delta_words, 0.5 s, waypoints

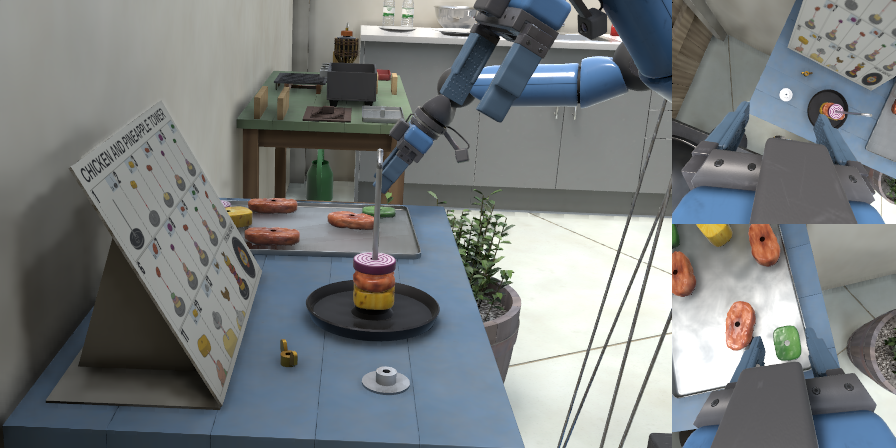R 102 402 1593, -58 82 4, 7 0 100, 59. L 149 136 902, -45 88 -11, -24 0 97, 94. Base. Camera 474, 1 30 96, 100 -3 0

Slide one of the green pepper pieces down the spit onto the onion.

R down 49 tipaway 0 L right 0 B500500500
